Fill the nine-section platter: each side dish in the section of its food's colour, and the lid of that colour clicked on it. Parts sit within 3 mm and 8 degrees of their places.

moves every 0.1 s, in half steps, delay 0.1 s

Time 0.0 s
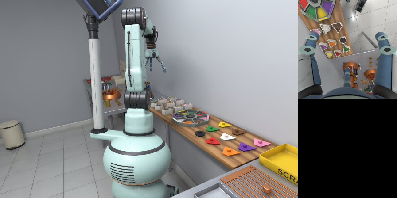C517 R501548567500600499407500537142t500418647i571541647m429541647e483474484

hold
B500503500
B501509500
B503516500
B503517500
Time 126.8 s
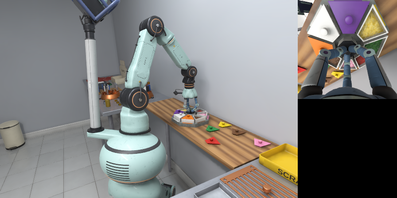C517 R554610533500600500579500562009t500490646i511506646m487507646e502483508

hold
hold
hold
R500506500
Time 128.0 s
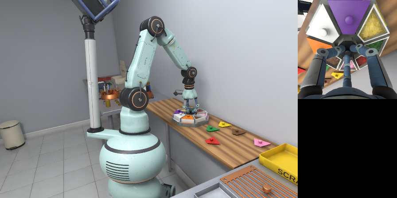C517 R554612533500600500579500562021t500483646i516508646m482510646e504484508

R500500500t500491501i506505501m495504501
R500492500t500492501i506504501m497502501
R500480500m497502500
R500468500t500501500i500499500m502499500
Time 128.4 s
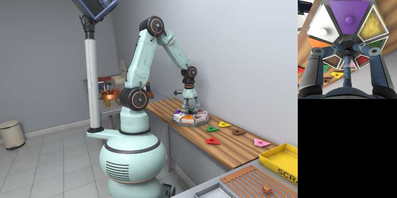C517 R554611532500600500579500562036t500473647i522513647m478513647e503483508

R500466498t500504500i498498500
R505476493
R515492482i498499500
R535500454500498500500
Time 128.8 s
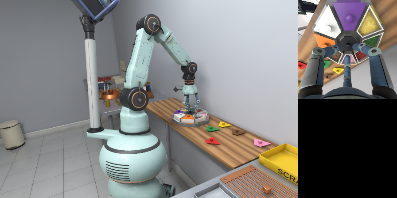C517 R556605531500600500579500561031t500477647i521512647m480512647e500481505

R552502429500496500500
R565502410498494500500
R572504403498494500500
R573508399498494500500
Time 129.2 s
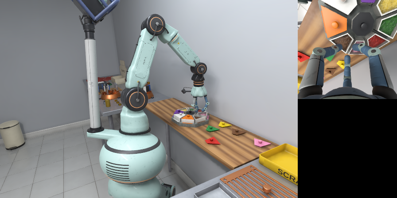C517 R569605513500600501576500564031t500477647i520511647m480512647e508483502

R573510399498494498500
R573512399498494498500
R573512401498494500500
R575514399498494500500
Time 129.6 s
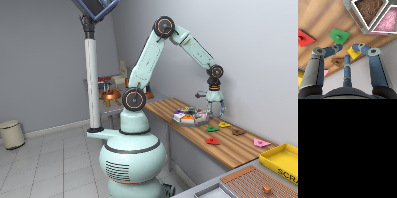C517 R583607494500600501574500567030t500477647i520511647m480512647e517486497

R572514403498494498500
R572514403498494498500
R573514401498494498500
R573512401498494500500
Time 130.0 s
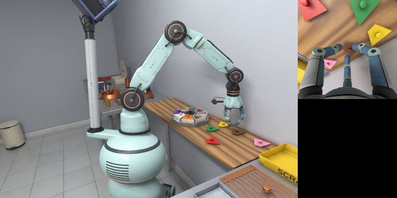C517 R599610472500600501571500571030t500477647i520511647m480512647e530493488

R570510403498494500500
R568510405498494498500
R560506418498496498500
R542504443
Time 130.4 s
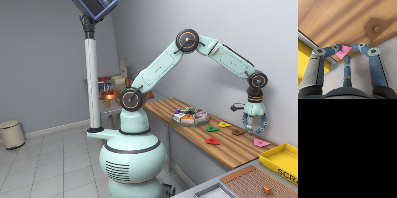C517 R614612451500600501567500574030t500477647i520511647m480512647e542504476

R523502469498498500500
R508500489
hold
hold
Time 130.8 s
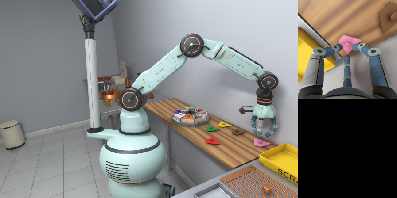C517 R618612445500600500567500575030t500477647i520511647m480512647e547509471

R500508502500500498500
R499516504
R499530504
R500538502t500501500i498499500m501499500
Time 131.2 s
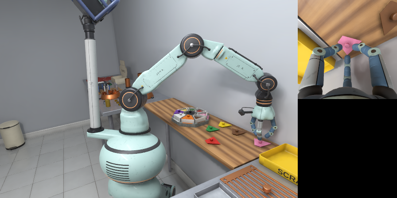C517 R618615445501600500567500575030t500477647i520511647m480512647e547509471

R500534500t500505498i494497497m505497498
R500520500t500501500i499499500m501500500
R500510500t500505498i494497497m506497497
Rt500499501i501501501m499500501
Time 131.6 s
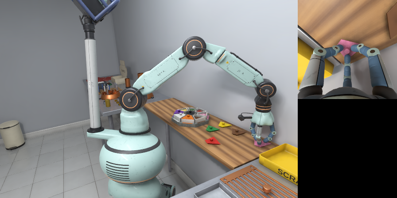C517 R618621445500600500567500575024t500480646i517509646m483510646e549513470

Ri502501501
Rt500503501i498499502m502499502
Rt500502500i500499500m501500500
Rt500506498i493496497m507496497
Rt500510495i486492493m513492493
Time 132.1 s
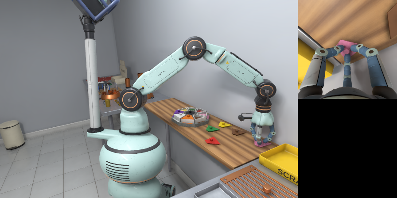C517 R618621445501600500567500575020t500482646i515509646m484509646e549512470

Rt500513494i484491491m516491491
Ri488493493m512493493
hold
Rt500509496
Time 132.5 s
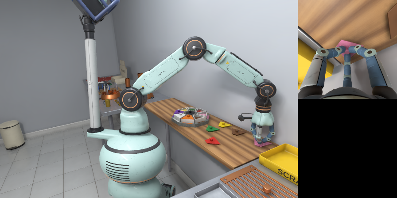C517 R618621445501600500567500575010t500486645i511506644m489507644e549513470

hold
hold
R495492509502502500500
R487480522502508500500
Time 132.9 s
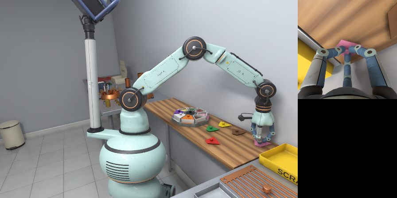C517 R618621446501600500567500575010t500486645i511506644m489507644e549513470

R471464550500520500500
R457450577500530500500
R446442595500534500500
R441444603500538502500
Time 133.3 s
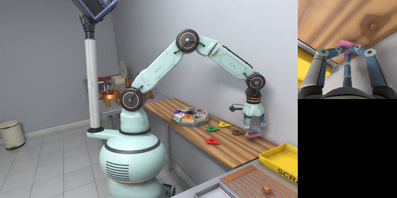C517 R611612458501600500578499562010t500486645i511506644m489507644e543504477

R441460605502540502500
R441476605502540500500
R441490607502540500500
R441500605502538502500
